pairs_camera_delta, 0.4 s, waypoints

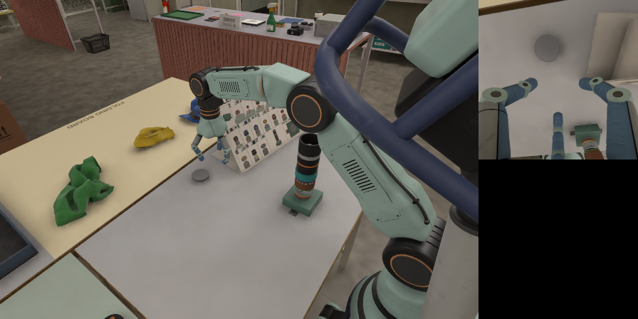R -80 -17 962, 4 79 61, 96 -20 18, 75, tips 0 -45 147, 39 23 147, -39 22 146. Base. Camera 701, -4 -79 -62

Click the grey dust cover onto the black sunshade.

position x=-62 y=+48 z=+72 rotation rx=+0.3 ry=-0.3 rz=+0.3 grip=+1 thumb thumb_x=+0 thumb_y=+0 thumb_z=+0 index index_x=+0 index_y=+0 index_z=+0 middle middle_x=+0 middle_y=+1 middle_z=+0
